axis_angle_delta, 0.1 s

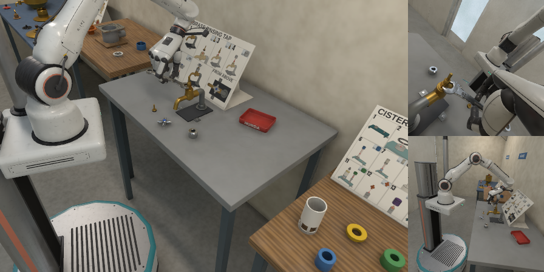R 473 229 962, -8 -6 -100, -81 -58 10, 5, tips 25 47 154, 26 82 156, 9 64 89, -15 61 80, -31 59 72. Base. Camera 223 -875 1570, 28 73 -62, 94 -33 4

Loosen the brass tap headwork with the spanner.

position: 0.4 -0.4 0.0; rotation: -0.66 0.70 0.28 0.1; gripper: 0.0; thumb: 0.0 1.1 -0.4; index: 0.2 -1.1 -0.5; middle: 0.0 0.0 0.0; ring: 0.0 0.0 0.0; little: 0.1 0.0 0.0
base: 0.0 0.0 0.0
